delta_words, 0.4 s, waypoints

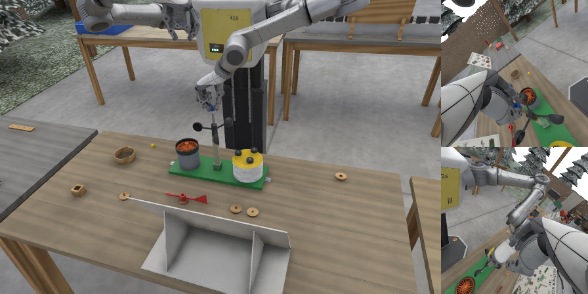R -137 289 985, 1 100 5, 100 0 -6, 30, tips 15 28 134, 25 74 136, 7 74 136, -11 43 71. L -69 543 985, 2 100 -1, 94 -2 -33, 7, tips 16 -37 134, 26 -60 135, 7 -60 135, -11 -45 64. Base. Camera 847, -4 59 81, 100 7 0

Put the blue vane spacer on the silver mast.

R right 0 open 1t500500500i500500500m500500500r500500500 L right 1 down 4 tipaway 1 tipleft 1 close 7t500495499i499503499m500501500r500500500 B500500500
